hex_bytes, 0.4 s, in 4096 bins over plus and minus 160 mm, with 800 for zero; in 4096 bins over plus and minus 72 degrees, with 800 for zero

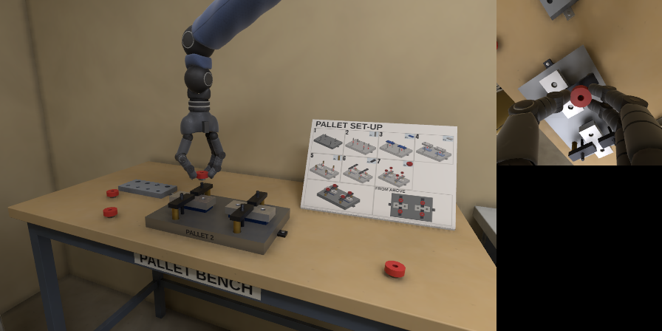R -137 255 865, 0 100 0, 85 0 52, 28, tips 0 -25 176, 15 25 178, -15 26 178. Base. Camera 1239, 0 26 97, 100 -1 0

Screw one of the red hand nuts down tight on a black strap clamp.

8017FF875800800800E91800800800800800800800800800800800800
